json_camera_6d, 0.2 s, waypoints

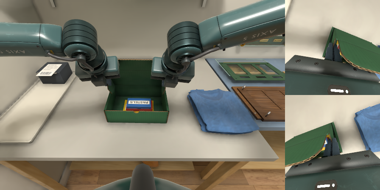R 82 -42 454, 0 28 96, 99 12 -4, 2. L -123 -45 457, -1 29 96, 99 -10 4, 2. Base. Head 0 42. Camera 434, 0 -74 -67
{"right": {"position": [0.082, -0.042, 0.454], "rotation": [0.128, -0.953, 0.274, 0.992, 0.122, -0.040], "gripper": 0.002}, "left": {"position": [-0.123, -0.045, 0.457], "rotation": [-0.112, -0.952, 0.286, 0.994, -0.105, 0.040], "gripper": 0.002}, "base": [0.000, 0.000, 0.000], "head": [0.001, 0.734]}

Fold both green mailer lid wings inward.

{"right": {"position": [0.081, -0.017, 0.458], "rotation": [0.117, -0.986, 0.117, 0.993, 0.116, -0.017], "gripper": 0.003}, "left": {"position": [-0.121, -0.022, 0.460], "rotation": [-0.101, -0.987, 0.126, 0.995, -0.100, 0.013], "gripper": 0.003}, "base": [0.000, 0.000, 0.000], "head": [0.001, 0.734]}
